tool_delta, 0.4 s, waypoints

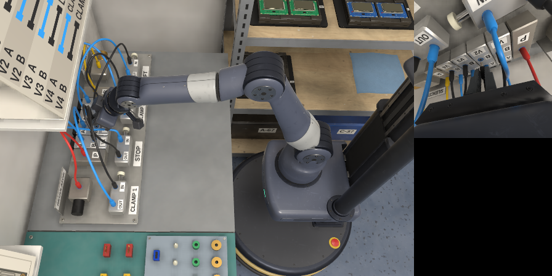R -294 986 594, -58 80 11, -17 1 -99, 11. Base. Camera 1073, 3 88 48, 100 -4 0

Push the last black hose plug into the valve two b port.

R503499505500500501489 B500500500
